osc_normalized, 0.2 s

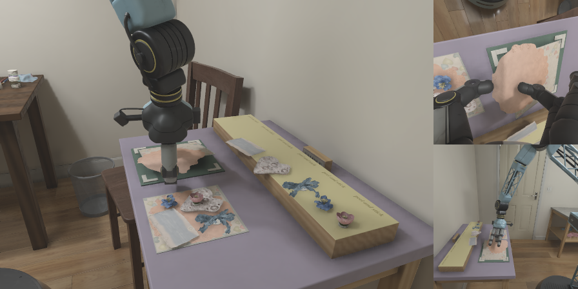R 672 -4 35, -1 29 -96, -1 96 29, 45, tips 0 -35 158, 30 124 157, 0 33 160, -30 122 159. Base. Camera 708 -638 373, 10 90 -42, 99 -10 1

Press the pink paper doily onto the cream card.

[-0.003, 0.003, -0.014, -0.101, 0.002, 0.000, 0.41, 0.000, 0.000, 0.000, 0.000, 0.000, 0.000, 0.000, 0.000, 0.000, 0.000, 0.000, 0.000, 0.000, 0.000, 0.000]
